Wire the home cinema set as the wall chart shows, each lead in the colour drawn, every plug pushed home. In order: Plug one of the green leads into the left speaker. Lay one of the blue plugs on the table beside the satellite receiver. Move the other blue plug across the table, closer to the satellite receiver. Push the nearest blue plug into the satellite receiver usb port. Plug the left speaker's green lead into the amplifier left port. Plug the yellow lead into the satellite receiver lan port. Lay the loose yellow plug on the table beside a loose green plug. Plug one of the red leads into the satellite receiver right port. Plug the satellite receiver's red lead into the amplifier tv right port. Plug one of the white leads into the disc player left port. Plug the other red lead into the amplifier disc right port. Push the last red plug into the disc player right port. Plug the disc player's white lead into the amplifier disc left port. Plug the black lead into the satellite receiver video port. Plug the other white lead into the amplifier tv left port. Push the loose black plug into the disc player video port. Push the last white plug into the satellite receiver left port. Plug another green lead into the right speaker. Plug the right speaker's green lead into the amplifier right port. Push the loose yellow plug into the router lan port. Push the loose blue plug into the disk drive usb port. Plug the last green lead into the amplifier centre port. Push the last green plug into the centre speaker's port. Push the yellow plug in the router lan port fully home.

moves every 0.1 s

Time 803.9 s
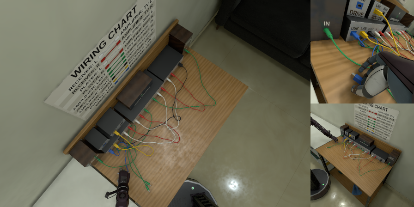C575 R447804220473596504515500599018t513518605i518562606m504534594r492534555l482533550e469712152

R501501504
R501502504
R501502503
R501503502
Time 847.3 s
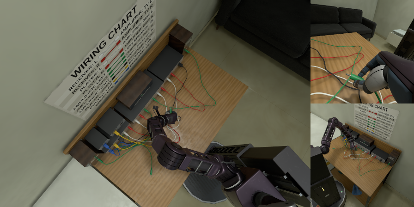C575 R523777309502587550600500496002t514528605i513548606m505538554r491536548l482535544e516689248

hold
hold
hold
hold
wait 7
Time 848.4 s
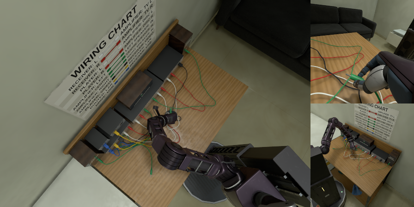C575 R523777309502587550600500496002t514528605i513548606m505538554r491536548l482535544e516689248

hold
hold
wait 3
B497500502
B487498509
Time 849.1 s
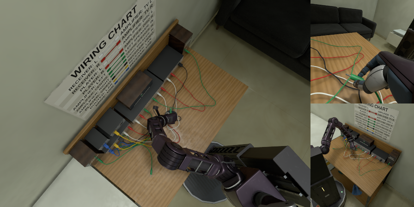C575 R523778309502587550600500497002t514528605i513548606m505538554r491536548l482535544e516689249

B473496519
B460494528
B450492535
B444490540
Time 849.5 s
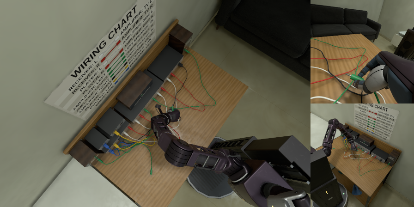C575 R527777313498587550600500504002t514528605i513548606m505538554r491536548l482535544e525689253

B441490542
B442491541
B447491538
B455492533
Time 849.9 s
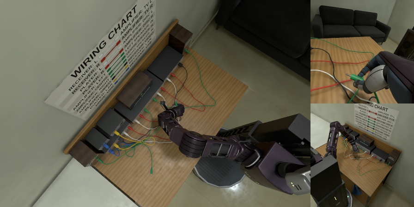C575 R532777321492587549599500517002t514528605i513548606m505538554r491536548l482535544e537689260

B465495525
B478497515
hold
hold
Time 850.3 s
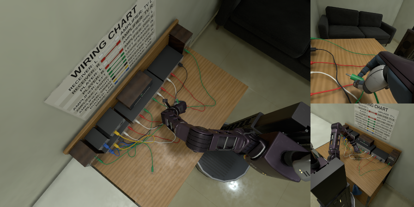C575 R534777324489587548598500522002t514528605i513548606m505538554r491536548l482535544e542689263

B500500500
hold
hold
hold
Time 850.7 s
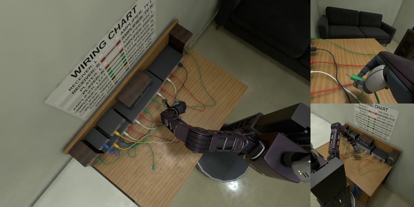C575 R533777324489587548598500522002t514528605i513548606m505538554r491536548l482535544e542689263

hold
hold
hold
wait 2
R494504497500497500500
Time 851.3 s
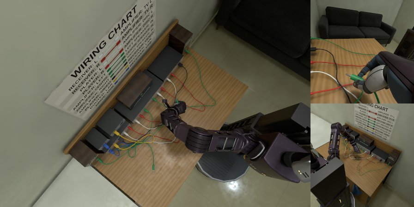C575 R533777324489587548598500522002t514528605i513548606m505538554r491536548l482535544e542689263

R487508494500493500500
R481512492500488500500
R478515491500485500500
R477515491500483501500
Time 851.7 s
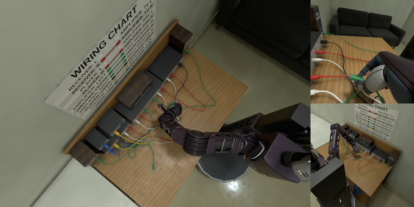C575 R525783321482587546593499537002t514528604i513549606m505538554r491536548l482535544e539694260

R478514491500482501500t499510497i502490497m500500499
R479513491500482500500t499512496i502489496r500500499l500500499
R479514492500483500500t499514495i502487495
R478514493500483501500t500515494i502485494m500500499
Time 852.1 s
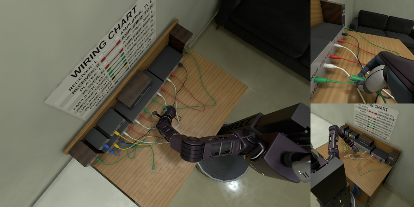C575 R515789317471587540580499560002t513529604i513548606m505538554r491536547l482535543e537700254

R477514494500483501500t501517494i503484494
R475515500500483500500i503483493
R473515506500485500500
R477512510500491501500
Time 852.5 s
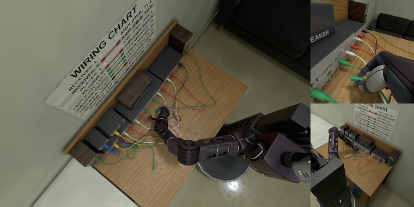C575 R503796317462587532563499577001t512529604i513548606m505538553r491536547l482535543e534707252

R483509511
R491504507e496506515
R498500503t502515495i503486495e499500509
Rt501510497i501491497e500499503
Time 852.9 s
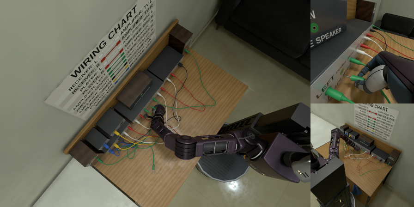C575 R498799320460586531561500579001t512529604i514548606m505538553r491536547l482535543e533710257

Rt501508498i501492498
Rm500500501
Ri501491497
R500500500500502500500t501509497i501490496
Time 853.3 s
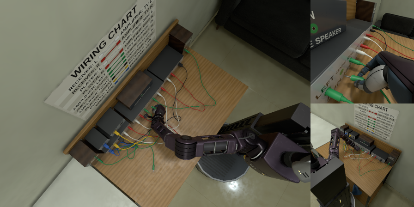C575 R498798320460586531561500579002t513529605i513549606m505538553r491536547l482535543e533710257

R499500501501506501500
R498500502501509502500m500500499
R498500502501509502500t501510497
R498500502501507502500
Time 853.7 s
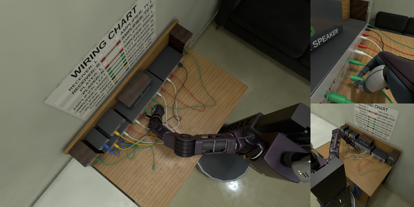C575 R497799321462585536569500572002t513529604i513549606m505538553r491536547l482535543e532712259

R498500502
R497499502500502500500
R497499502500502500500
R496499502500503500500
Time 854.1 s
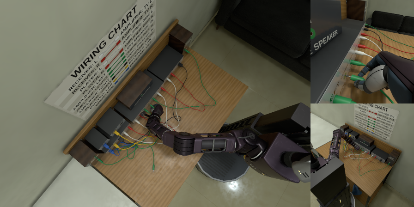C575 R496799322463585538573500569002t513529604i513549606m505538553r491536547l482535543e532713261

R497499502500504500500
R497499501
R498500501t503512496i502489496
Rt503513495i502486495
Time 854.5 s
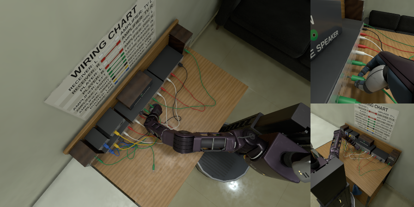C575 R495799322465585539575500566001t512529604i513549606m505538553r491536547l482535543e531714263

Rt504515494i503484494
Rt504516494i503482494
R499499501t504520492i504478491
R498499502
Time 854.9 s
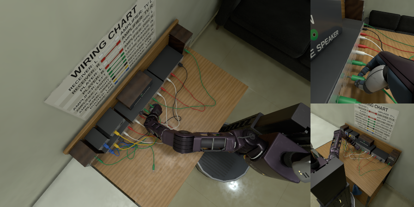C575 R495799322465585539575500566001t512530604i513549606m505538553r491536547l482535543e531714263

R497499502i504478490
Rt505519492
hold
hold
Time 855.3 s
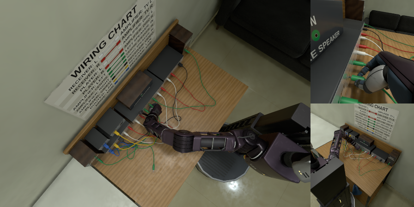C575 R494799323465585540575500566000t513530604i514549606m505538553r491536547l482535543e531715263

R497499501t505524488i505473486
R496499502t505526487i505472485
Rt506525488
hold
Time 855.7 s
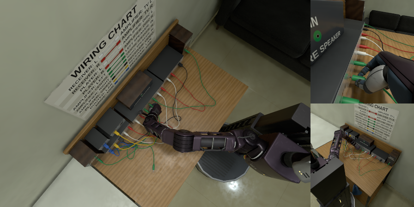C575 R494798323465585539575500566000t512531603i513549606m505538553r491536547l482535543e531715264

hold
R495499502t507527486i507469482
R494499502t507528485i507468481
R494499502501500501500t508528485
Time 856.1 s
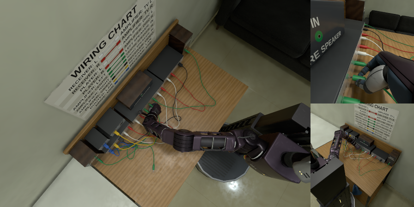C575 R493798323466585540576500565000t511532603i513550606m505538553r491536547l482535543e531715264

R495500502i507468482
hold
hold
R494499502
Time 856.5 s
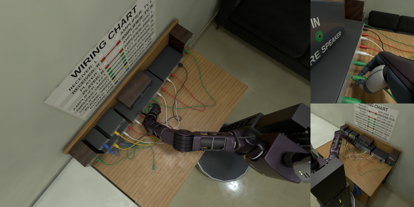C575 R493798323466585540576500565000t511533603i513550606m505538553r491536547l482535543e531716264

R492499503
Rt510526486
Rt507526487i508466481
hold
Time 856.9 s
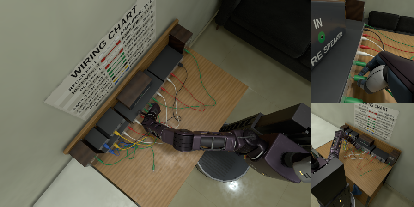C575 R492798324466585540576500565000t508534602i513551606m505538553r491536547l482535543e531716265

hold
R493500502
R492500502
hold
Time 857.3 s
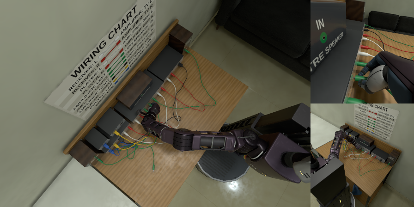C575 R491798324466585541576500565000t506534602i513551606m505538553r491536547l482535543e531717266

R493500501
hold
R496499500
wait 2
R499500500500496500500t506513495i503481493
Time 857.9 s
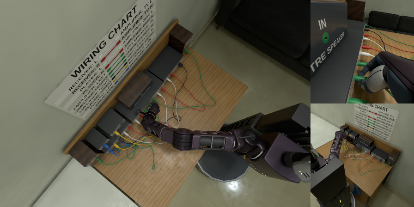C575 R491798325466585541576500565000t506534602i513551606m505538553r491536547l482535543e531717266

R503500499499494500500t500500499i500499500
R504500499499493500500t500498500i500502500
R505499499499493499500t499497500i499504500
R506497498499493499500t501492501i500508499m500500502r500500501l500500501
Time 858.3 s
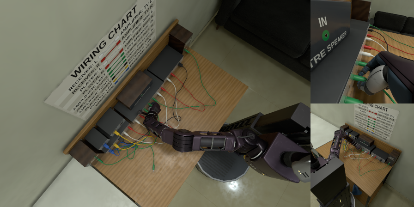C575 R492799324463586536570500572002t507530603i513553607m505538553r491536547l482535543e531714264

R506493498500493499500t504491501i500506498m500497504r500499504l500500503
R507488496500494499500t505493501i500502499m500500504r500499503l500499503
R510483493499495499500t504497501i500499500m500499506r500499505l501498504
R513479490499496500500m500500505r500499504l500499503
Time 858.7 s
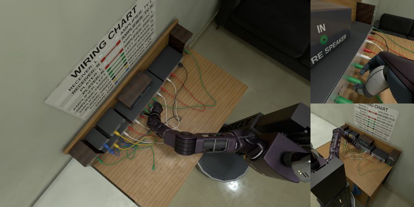C575 R495794323461587532563500578012t511522604i512558605m505537557r491534551l482534546e533708260

R514478490500497500500m500500502r500499504l500500501
R510485493i500499500m500500502r500500502l500500501
Rt501500500l501500501
Rr500500501
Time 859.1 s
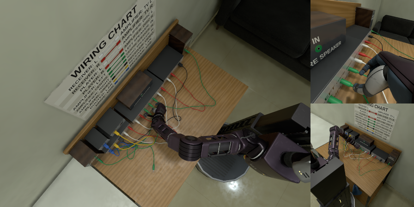C575 R499788320460586531561500579012t512522604i513557606m506536561r492534555l482533548e536702256

Rm500501501l500500501
R501499498i500498499l500499501
R501498490500498500500t501506499i501492498r500500499
R501498480500496500500t500500501i500499500r500501500
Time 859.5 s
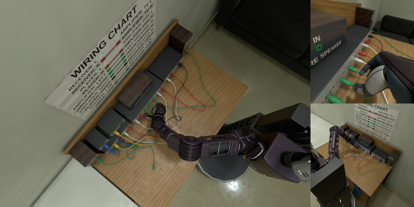C575 R499788318460587530560500580010t513523604i513554605m506537562r492534555l482533550e536702254

R501497472500490500500t500508498i501492498m500500499r500500499
R501497468500484500500t499499501i499503501m500500501r500500501
R501497470500481500500
R501497472500481500500t500496501
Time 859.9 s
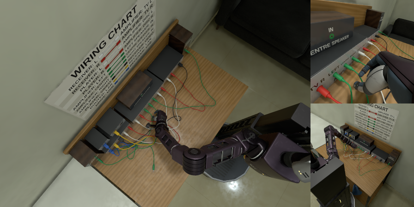C575 R498787305455587521542500591007t512525605i513553605m506537562r492534556l482532550e540701241

R501497475500481500500
R501498476500481500500
R502499477500481500500
R501499478500481500500
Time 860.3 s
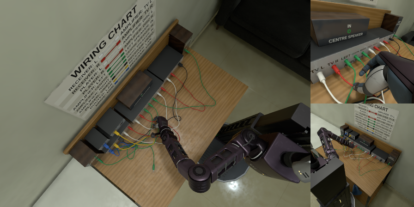C575 R498786294450586508515499599010t513523605i512555606m506537563r492534556l482532550e546707224

R501499478500481500500
R501499479499481500500e514532471
R500499480499481500500
R500499480500481500500
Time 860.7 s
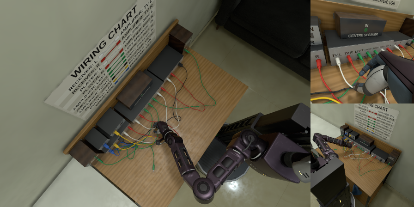C575 R498786285451587493486500599010t513523605i512555606m506537563r492534556l482532550e552720211

R500499480500481500500
R501499480500481500500
R501499481500481500500
R500500481500480500500e502507497
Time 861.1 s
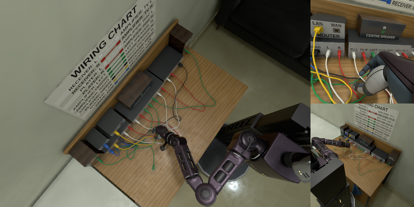C575 R498786275455587480459500591010t513523605i512555606m506537563r492534556l482532550e556728206

R500500481500481501500e499499501
R500500480499481501500e500501499
R500500479499481500500e500507500
R500500480500481500500
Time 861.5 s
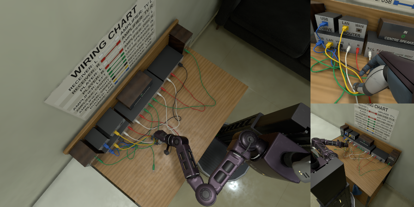C575 R498787266462587467434500575010t513523605i512555606m506537563r492534556l482532550e556730206

R500500480500481500500
R500501479499481500500
R500502478499481500500
R499502477500481500500e493482507
